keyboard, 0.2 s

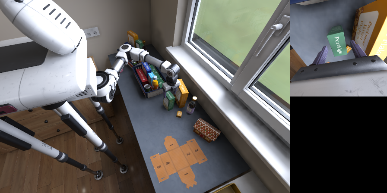R 135 761 616, 0 100 -1, 90 0 43, 72. Base. Camera 921, -5 78 62, 100 6 0

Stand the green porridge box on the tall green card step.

> f21 x15
